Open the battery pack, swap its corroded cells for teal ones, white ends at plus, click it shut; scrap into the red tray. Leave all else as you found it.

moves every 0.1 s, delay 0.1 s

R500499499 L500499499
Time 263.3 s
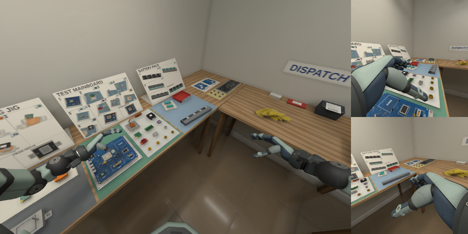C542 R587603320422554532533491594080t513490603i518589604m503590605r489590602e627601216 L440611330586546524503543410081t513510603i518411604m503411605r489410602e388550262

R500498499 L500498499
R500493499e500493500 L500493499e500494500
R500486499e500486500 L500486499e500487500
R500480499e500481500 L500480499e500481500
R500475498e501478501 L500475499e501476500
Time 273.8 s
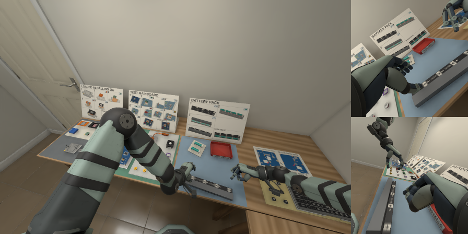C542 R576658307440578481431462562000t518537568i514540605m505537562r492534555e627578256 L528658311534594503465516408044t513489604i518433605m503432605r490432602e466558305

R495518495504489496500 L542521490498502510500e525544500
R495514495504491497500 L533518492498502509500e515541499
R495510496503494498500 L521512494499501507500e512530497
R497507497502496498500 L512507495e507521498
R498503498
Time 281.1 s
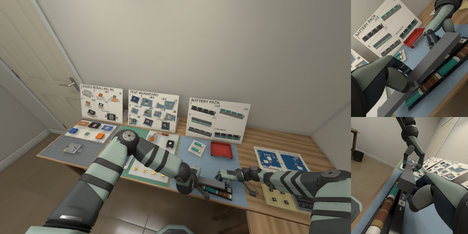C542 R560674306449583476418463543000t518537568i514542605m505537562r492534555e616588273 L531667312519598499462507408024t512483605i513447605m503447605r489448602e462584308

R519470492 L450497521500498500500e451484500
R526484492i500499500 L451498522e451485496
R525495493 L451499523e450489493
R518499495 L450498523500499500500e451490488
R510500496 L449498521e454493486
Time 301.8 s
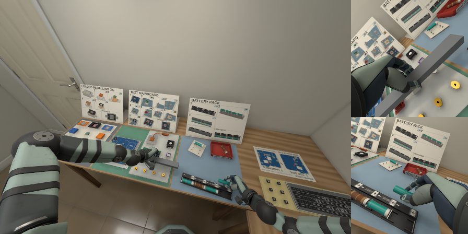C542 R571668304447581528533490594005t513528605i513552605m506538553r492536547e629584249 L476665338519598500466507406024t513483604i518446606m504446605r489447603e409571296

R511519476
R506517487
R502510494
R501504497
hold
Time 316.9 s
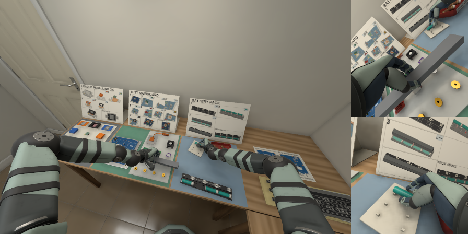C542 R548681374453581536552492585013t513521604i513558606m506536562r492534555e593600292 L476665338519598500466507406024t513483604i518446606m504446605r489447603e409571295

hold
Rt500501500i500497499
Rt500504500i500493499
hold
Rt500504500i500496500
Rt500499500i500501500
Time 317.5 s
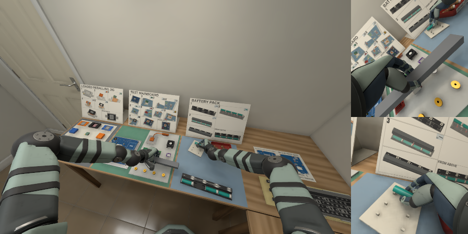C542 R548682374453581536552492585008t513524604i513553605m506536562r492534555e592601292 L476665338519598500466507406024t513483604i518446606m504446605r489447603e409571295

Rt500505498i501495498m500500499
Rt501512497i502488496m500500497r500500497
Rt501516495i502484494
R500498499m500500497
R500489498t501515495m500500497r500500498
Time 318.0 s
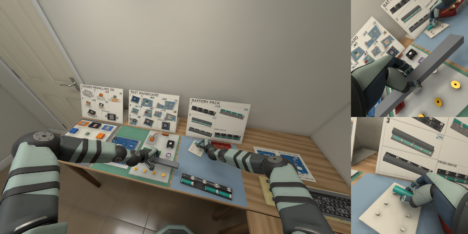C542 R548682374453581536552492585005t513525604i513551604m506536560r492534553e592601292 L476665338519598500466507406024t513483604i518446606m504446605r489447603e409572295

R500479497r500500498
R500470491m500500497r500500498
R499467481501498500500t502515495r500500498
R498477466501496500500e525485487
R497490453500495500500m500500498r500500498e526494482
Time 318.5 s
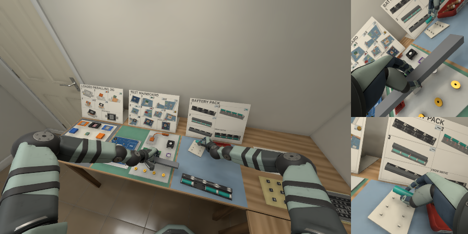C542 R548669369453580536550491586005t513526604i513551604m506537556r492534550e599593290 L476665338519598500466507406024t513483604i518446606m504446605r489447603e409571295

R497498448500494500500
R497499448500494500500
R496500448500494500500m500501498r500501499
R496500448501494500500
R496500447501494500500e515506481
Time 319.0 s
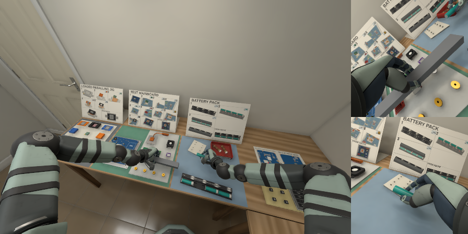C542 R546668341450581531541490591005t513526604i513551604m506537554r492535548e611590280 L476665338519598500466507406024t513483604i518446606m504446605r489447603e409571295

R496500447500494500500e514511479
R496502448500494500500r500501499
R496504449501495500500
R497511456501496500500
R498518466
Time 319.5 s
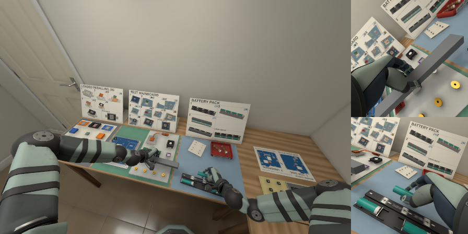C542 R544669314447581527532490594006t513526604i513551604m506538553r492536547e617596270 L476665338519598500466507406024t513483604i518446606m504446605r489447603e409571296

R498518478
R498514487
R499507495
hold
R500500499
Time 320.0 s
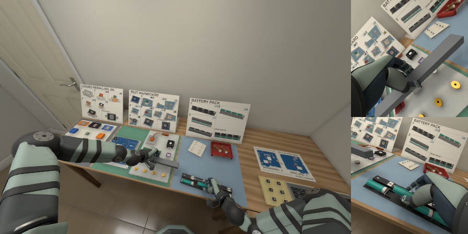C542 R543677306447581526531489594006t513526604i513551604m506538553r492536547e615606268 L476665338519598500466507406024t513483604i518446606m504446605r489447603e409571296

hold
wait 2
R496500500499499498500
R493501500498499495500
R490502501497500492500
R490504501497500491500
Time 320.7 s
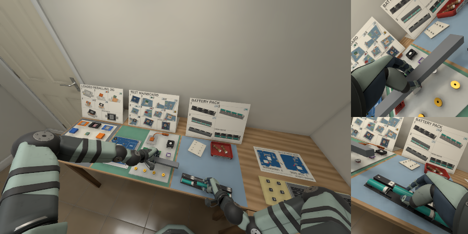C542 R542677306450583525530490595006t513526604i513551604m506538553r492536547e614606270 L476665338519598500466507406024t513483604i518446606m504446605r489447603e409571296

R492506501498500493500
R495507500499500496500
R496505500499500498500
R497503499
R498502499501500502500
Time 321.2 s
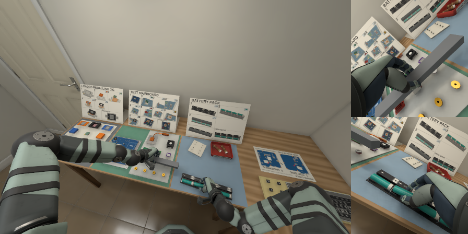C542 R539681307459589521529491595006t513526604i513551604m506538553r492536547e609609274 L476665338519598500466507406024t513483604i518446606m504446605r489447603e409571296

R499502498502500505500
R501503498502500507500
R502504498503500509500
R501503498503500508500
R501502498502500505500
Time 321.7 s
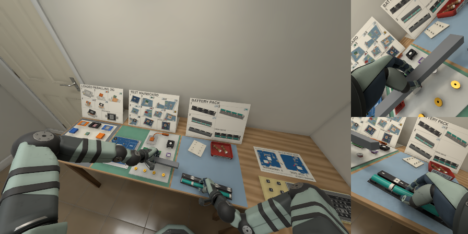C542 R538682307450583524530490595006t513526604i513551604m506538553r492536547e609610273 L476665338519598500466507406024t513483604i518446606m504446605r489447603e409571296

Re502502496
hold
hold
hold
Rt501508498i501493498
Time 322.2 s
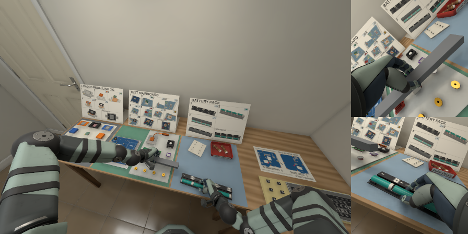C542 R539683307447581526530490595006t513526604i513551604m506538553r492536547e610611271 L476665338519598500466507406024t513483604i518446606m504446605r489447603e409571296

Rt500501500i500499500
Rt500499500i500501500
hold
Rt500499500i500501500
Rt500499500
Rt500499500i500501500
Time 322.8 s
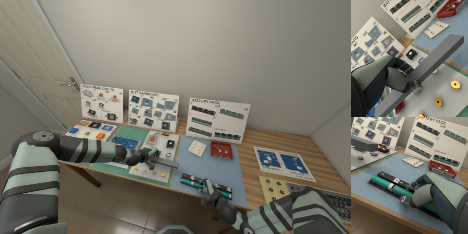C542 R538683307447581526530490595009t513524604i513553605m506538553r492536547e610611271 L476665338519598500466507406024t513483604i518446606m504446605r489447603e409571296

hold
R500494499
R500484499
R505478499501495500500t500499500i500501500m500499502r500499502
R514479498504486500500i500502500m500500505r500499504
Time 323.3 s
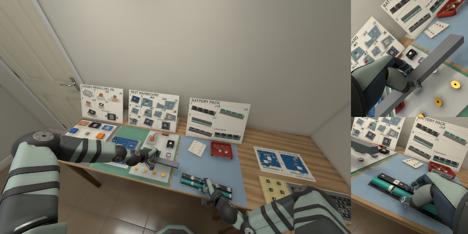C542 R538680307447581525530490595010t512523604i513554605m506538553r492536547e611610271 L476665338519598500466507406024t513483604i518446606m504446605r489447603e409571296

R521484498506479500500m499500506r500498505
R524491497506476500500m499500505r500499505
R524495497506475500500t500499500i500501500m500500502r500499504 L505500497
R524496497506474500500m500500502r500500503 L512501493
R523496498506474499500m500500502r500500502 L522502489
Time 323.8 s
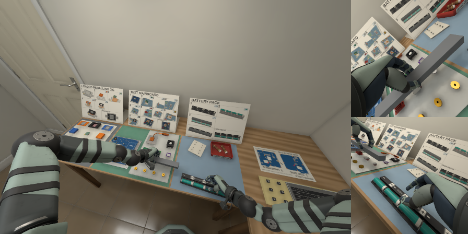C542 R548672306440579513494480598012t512522604i513557605m505537559r492534553e623591263 L477665338519598500466507406024t513483604i518446606m504446605r489447603e409571296

R522496498506475499500e505485493 L532503484500501500500
R522496498506475500500m500500502e503488497 L539503480
R523496498506474500500e500491503 L542503478500501501500
R523495498506474500500 L544504477
R522494498506474499500m500500501 L545504478500501500500
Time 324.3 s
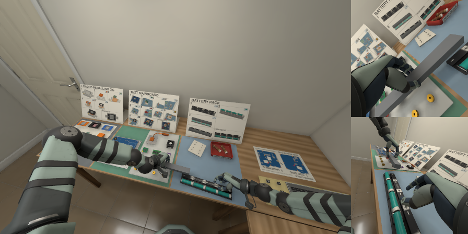C542 R561671305440580493450470581012t512522604i513557605m505537561r492534555e626583259 L494667329518598500464506407024t513483604i518446606m504446605r489447603e423574304

R520495498506475499500 L545504478500502500500e543513512
R519495499506477500500 L544504477e544515509
R515496498505482500500 L544504477499501500500e546515505
R510497498503488500500 L544504478e547515502
R506497498502492500500 L544505477500501501500e548518498
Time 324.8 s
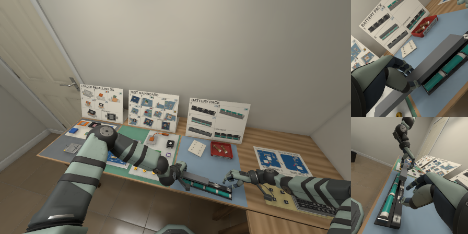C542 R572669303447582478421463549012t512522604i513557605m505537562r492534555e622581265 L518669317518598499462506408024t513483604i518446606m504446605r489447603e446580309

L543506477
L541506478500501500500
L536506481
L527505485
L519503489
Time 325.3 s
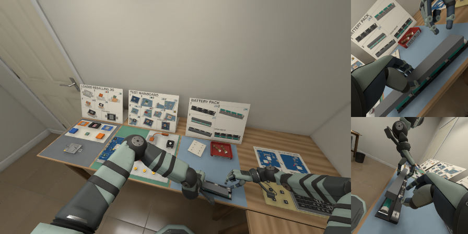C542 R574668303449582476418462543012t512522604i513557605m505537562r492534555e621581267 L541673306517599498461505408024t513483604i518446606m504446605r489447603e470590306

L510501494
L503500497
hold
hold
hold
hold
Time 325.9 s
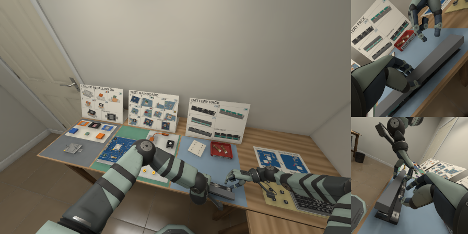C542 R574668303449582476418462543012t512522604i513557605m505537562r492534555e621581267 L546674304517599498461505408024t513483604i518446606m504446605r489447603e476592304

R498499498
L499499500
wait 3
Rt504501501i500503501m500500501
Rt523512498i500518501m499502514r500499506
Rt540528488i501542493m498522537r499506528
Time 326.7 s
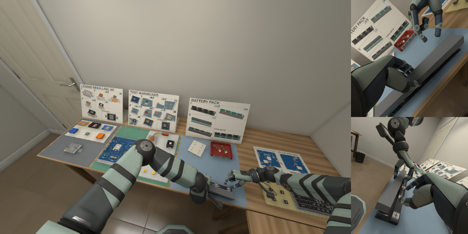C542 R574668303449582476418462543013t513522604i513557605m505537562r492534555e621581267 L546674304517599498461505408024t513483604i518446606m504446605r489447603e475592304

Rt540543474i504552482m496565538r496541545
Rt521551464i508543479m499590510r494579529
Rt499543466i508526482m500573489r495580503
Rt488527479i506511490
Rt494509493i502501499m501508492r499518487
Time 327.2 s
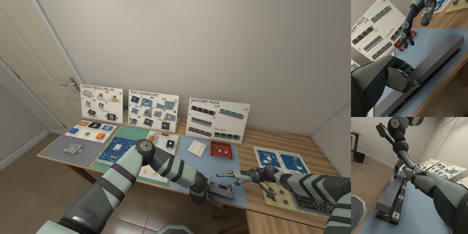C542 R574668303449582476418462543030t558575571i519615587m503619596r487600598e621581267 L546674304517599498461505408024t513483604i518446606m504446605r489447603e475592304

Rt496497502i496481515m500483511r500497502
R499499499t495483509i492454524m500442516r501464515
Rt485471510i493432519m501416490r504427500
Rt475462502i497441508m502429466r506425470
Rt476468496i500464499m502463462r505452455
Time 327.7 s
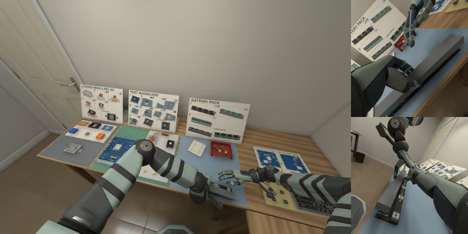C542 R574668303449582476418462543000t543572573i514580607m503574604r486582601e621581267 L546674304517599498461505408024t513483604i518446606m504446605r489447603e475592304

Rt482478494i501487498r503484466
Rt491490497i500496499m500498493
Rt495496498i500496499m500499495r500500496
Rt498499499i500497499m500500496 L498501500500499500500
Rt499498499i500497499r500500499 L498503502500498500500
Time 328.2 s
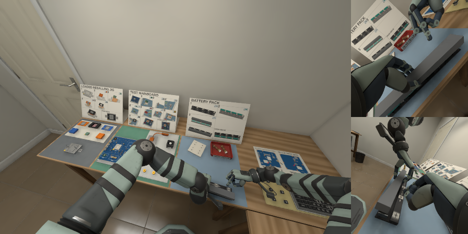C542 R574668303449582476418462543000t519539569i514544606m505536565r492534557e621581267 L546674304517599498461505408024t513483604i518446606m504446605r489447603e475592304

L498504502500498500500
L499504501
L499504500
Ri500501500 L499504499
L499504499
